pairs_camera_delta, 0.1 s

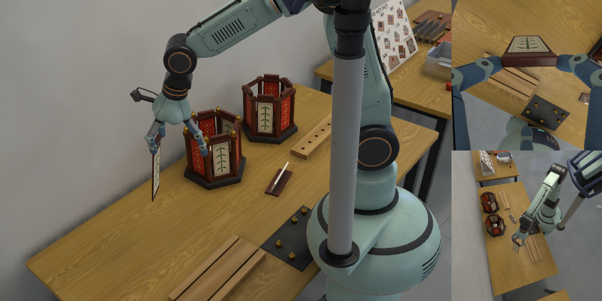R -151 -17 1189, -21 76 61, 63 -37 68, 105, tips 0 -39 146, 37 24 147, -85 49 136. Base. Camera 1069, -4 -81 -59

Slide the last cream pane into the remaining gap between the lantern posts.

position x=-1 y=-7 z=-2 rotation rx=+0.3 ry=+1.3 rz=+0.7 grip=-15 thumb thumb_x=+0 thumb_y=+4 thumb_z=-1 index index_x=-3 index_y=-4 index_z=-1 middle middle_x=+0 middle_y=+0 middle_z=+0 | base forward=+0 left=+0 turn_left=+0.0
